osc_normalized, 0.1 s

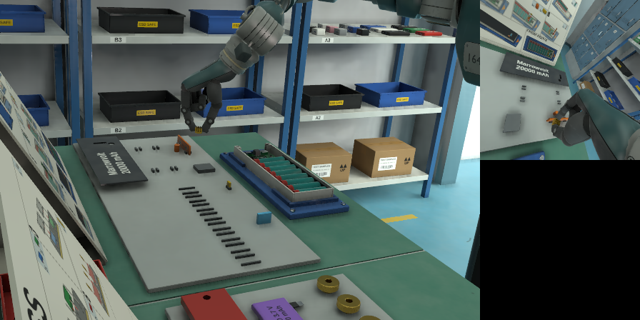R 565 -263 73, 2 0 -100, 85 -53 1, 2, tips 15 33 124, 16 57 125, 7 44 64, -10 41 57, -22 41 52. Base. Camera 987 770 419, -42 -84 -35, -90 43 7

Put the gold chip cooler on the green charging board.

[-0.115, 0.095, 0.001, -0.002, -0.005, 0.156, 0.99, 0.000, 0.000, 0.000, 0.000, 0.000, 0.000, 0.001, 0.007, -0.009, 0.000, 0.000, 0.000, 0.000, 0.000, 0.000, 0.000, 0.000, 0.000]
